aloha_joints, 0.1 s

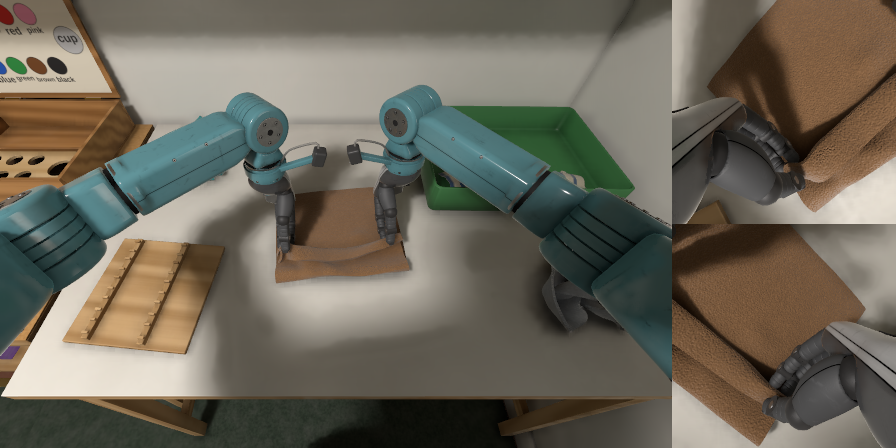R joints 73 12 -63 63 61 -100 38, 519 -96 40, -68 -6 -73, 73 6 -68, 12, tips 15 34 124, 21 60 125, 4 61 125. L joints 75 17 -70 71 68 -96 54, 503 90 38, -68 -6 -73, -73 -6 68, 10, tips 15 -35 124, 22 -60 126, 4 -59 125. Torso joints 251. Base. Head 0 52. Camera 167 0 519, 62 0 -78, 0 -100 0
[1.307, 0.298, -1.223, 1.237, 1.193, -1.678, 0.944, 0.10, 0.015, -0.035, 0.124, 0.022, -0.060, 0.126, 0.004, -0.059, 0.125, 1.275, 0.213, -1.095, 1.103, 1.060, -1.740, 0.671, 0.12, 0.015, 0.034, 0.124, 0.021, 0.060, 0.125, 0.004, 0.061, 0.125, 0.251, 0.000, 0.000, 0.000, 0.000, 0.901]

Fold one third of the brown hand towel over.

[1.306, 0.304, -1.224, 1.252, 1.183, -1.670, 0.951, 0.23, 0.015, -0.030, 0.124, 0.021, -0.065, 0.125, 0.004, -0.067, 0.125, 1.274, 0.216, -1.096, 1.115, 1.051, -1.732, 0.678, 0.22, 0.015, 0.030, 0.124, 0.021, 0.064, 0.125, 0.004, 0.064, 0.125, 0.251, 0.000, 0.000, 0.000, 0.000, 0.901]
